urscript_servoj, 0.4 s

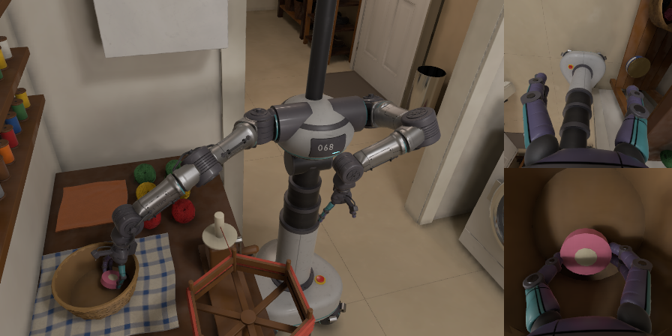R joints 95 50 -43 32 -134 45 -98, 276 -638 814, 17 -37 -91, -91 -42 0, 48, tips 0 -32 96, 8 27 97, -8 28 97. L joints 112 6 69 102 109 69 -1, 275 -25 878, 0 0 -100, 0 -100 0, 83, tips 0 50 96, 8 -49 97, -8 -49 97. Torso joints 258. Camera 969 -490 1665, -75 23 -62, 27 96 3
servoj([1.6638, 0.8696, -0.7565, 0.5651, -2.3337, 0.7850, -1.7161]) # right
rq_move(107) # right
set_thumb([0.000, -0.032, 0.096]) # right
set_index([0.008, 0.027, 0.097]) # right
set_middle([-0.008, 0.028, 0.097]) # right
servoj([1.9584, 0.0969, 1.2122, 1.7837, 1.9051, 1.1991, -0.0160]) # left
rq_move(0) # left
set_thumb([0.000, 0.050, 0.096]) # left
set_index([0.008, -0.049, 0.097]) # left
set_middle([-0.008, -0.049, 0.097]) # left
set_torso([0.258])

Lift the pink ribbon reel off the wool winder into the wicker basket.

rq_move(96) # right
set_thumb([0.000, -0.034, 0.096]) # right
set_index([0.008, 0.029, 0.097]) # right
set_middle([-0.008, 0.031, 0.097]) # right
